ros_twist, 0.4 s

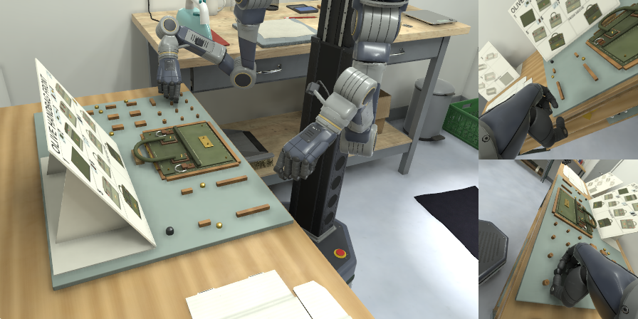R 301 -330 8, 0 -1 -100, 58 82 -1, 4, tips 17 33 106, 18 60 107, 6 43 69, -10 40 61, -21 40 55. L 418 272 75, 0 0 -100, -97 26 0, 10, tips 18 -29 107, 17 -65 108, 7 -43 74, -10 -40 66, -21 -39 60. Base. Camera 1077 736 640, -60 -58 -55, -72 70 4

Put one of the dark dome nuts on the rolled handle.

right_twist: {linear: {x: 0.002, y: 0.000, z: 0.013}, angular: {x: 0.00, y: 0.00, z: 0.00}}
right_gripper: {position: 0.000}
right_thumb: {thumb_x: 0.000, thumb_y: 0.000, thumb_z: 0.000}
right_index: {index_x: 0.000, index_y: 0.000, index_z: 0.000}
right_middle: {middle_x: 0.000, middle_y: 0.000, middle_z: -0.011}
right_ring: {ring_x: 0.001, ring_y: 0.002, ring_z: -0.010}
right_little: {little_x: -0.002, little_y: 0.000, little_z: -0.006}
left_twist: {linear: {x: 0.000, y: 0.000, z: 0.000}, angular: {x: 0.00, y: 0.00, z: 0.00}}
left_gripper: {position: 0.010}
left_thumb: {thumb_x: 0.000, thumb_y: 0.000, thumb_z: 0.000}
left_index: {index_x: 0.000, index_y: 0.000, index_z: 0.000}
left_middle: {middle_x: 0.000, middle_y: 0.000, middle_z: 0.000}
left_ring: {ring_x: 0.000, ring_y: 0.000, ring_z: 0.000}
left_little: {little_x: 0.000, little_y: 0.000, little_z: 0.000}
cmd_vel: {linear: {x: 0.000, y: 0.000}, angular: {z: 0.000}}
